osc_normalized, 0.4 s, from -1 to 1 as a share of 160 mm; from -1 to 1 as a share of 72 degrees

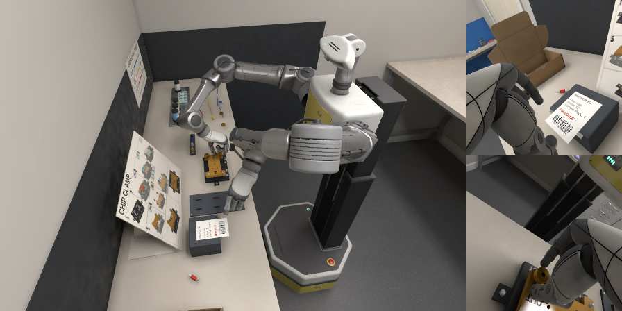R 521 -123 54, 0 2 -100, -100 9 0, 17, tips 15 27 134, 16 74 136, 6 47 79, -11 43 71. L 524 278 163, 31 2 -95, -40 -90 -16, 34, tips 14 -16 125, 16 -86 127, 7 -47 80, -11 -43 71. Base. Camera 571 818 891, -9 -73 -67, -99 14 -2

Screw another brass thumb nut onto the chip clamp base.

[0.000, 0.001, -0.001, 0.005, -0.001, 0.655, 0.67, 0.000, 0.000, 0.000, 0.000, 0.000, 0.000, 0.000, 0.000, 0.000, 0.000, 0.000, 0.000, -0.001, 0.004, 0.000, 0.000, 0.000, 0.000, 0.34, 0.000, 0.000, 0.000, 0.000, 0.000, 0.000, 0.000, 0.000, 0.000, 0.000, 0.000, 0.000, 0.000, 0.000, 0.000]
